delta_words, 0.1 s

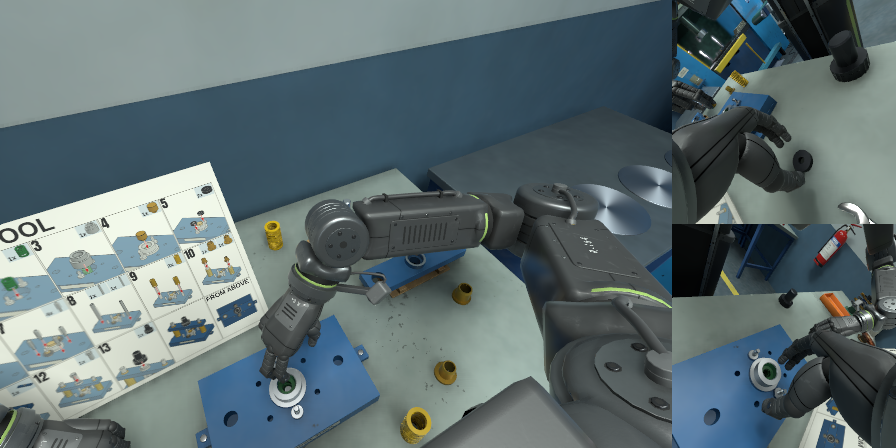R -55 462 182, 0 100 0, -66 0 -75, 47, tips 12 9 105, 20 69 106, 6 69 106, -9 34 55, -18 33 49. L -293 521 53, 0 100 0, -100 0 3, 40, tips 13 -13 105, 20 -66 106, 6 -66 106, -8 -34 56, -18 -32 50. Base. Head -27 46. Camera 556, 0 72 70, 100 0 0

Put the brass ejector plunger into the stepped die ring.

R right 45 up 2 away 49 cw 12 open 1t500500500i500500500m500500500r500499500l501500501 L right 0 tipaway 0 open 1t500501500i500500500m500500500l500500500 B500500500
